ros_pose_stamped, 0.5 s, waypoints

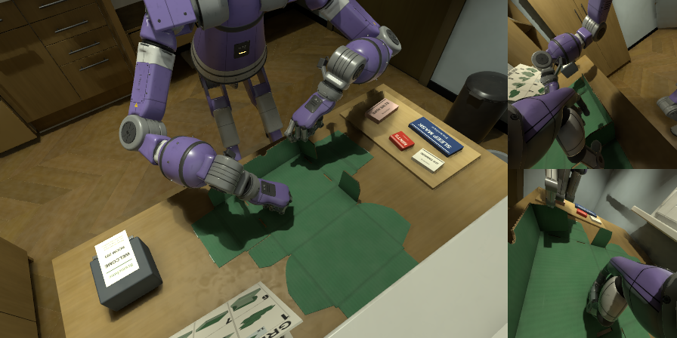R 501 -98 11, -5 2 -100, 36 93 0, 0, tips 18 43 106, 19 52 107, 6 45 63, -10 43 56. L 366 56 87, 1 0 -100, -18 98 0, 33, tips 15 -14 110, 15 -80 111, 6 -43 74, -10 -41 66. Base. Camera 881 -242 722, -59 16 -79, 37 93 -9
right_pose: {position: {x: 0.5006, y: -0.0981, z: 0.0109}, orientation: {x: -0.185, y: -0.982, z: -0.006, w: 0.025}}
right_gripper: {position: 0.0000}
right_thumb: {thumb_x: 0.0175, thumb_y: 0.0431, thumb_z: 0.1058}
right_index: {index_x: 0.0194, index_y: 0.0523, index_z: 0.1070}
right_middle: {middle_x: 0.0064, middle_y: 0.0451, middle_z: 0.0626}
right_ring: {ring_x: -0.0099, ring_y: 0.0429, ring_z: 0.0555}
left_pose: {position: {x: 0.3663, y: 0.0557, z: 0.0874}, orientation: {x: -0.090, y: 0.996, z: -0.002, w: 0.003}}
left_gripper: {position: 0.0332}
left_thumb: {thumb_x: 0.0150, thumb_y: -0.0136, thumb_z: 0.1096}
left_index: {index_x: 0.0151, index_y: -0.0804, index_z: 0.1107}
left_middle: {middle_x: 0.0064, middle_y: -0.0432, middle_z: 0.0743}
left_ring: {ring_x: -0.0103, ring_y: -0.0406, ring_z: 0.0657}
base: {forward: 0.0000, left: 0.0000, turn_left: 0.000}

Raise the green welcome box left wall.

right_pose: {position: {x: 0.5004, y: -0.0979, z: 0.0109}, orientation: {x: -0.185, y: -0.982, z: -0.006, w: 0.025}}
right_thumb: {thumb_x: 0.0216, thumb_y: 0.0635, thumb_z: 0.0900}
right_index: {index_x: 0.0234, index_y: 0.0335, index_z: 0.0927}
right_middle: {middle_x: 0.0064, middle_y: 0.0444, middle_z: 0.0628}
right_ring: {ring_x: -0.0099, ring_y: 0.0425, ring_z: 0.0557}
left_pose: {position: {x: 0.3886, y: 0.1250, z: 0.1020}, orientation: {x: -0.224, y: 0.973, z: -0.029, w: 0.038}}
left_gripper: {position: 0.0333}
left_thumb: {thumb_x: 0.0149, thumb_y: -0.0132, thumb_z: 0.1100}
left_index: {index_x: 0.0152, index_y: -0.0800, index_z: 0.1109}
left_middle: {middle_x: 0.0064, middle_y: -0.0439, middle_z: 0.0736}
left_ring: {ring_x: -0.0104, ring_y: -0.0406, ring_z: 0.0658}
base: {forward: -0.0001, left: 0.0000, turn_left: 0.000}
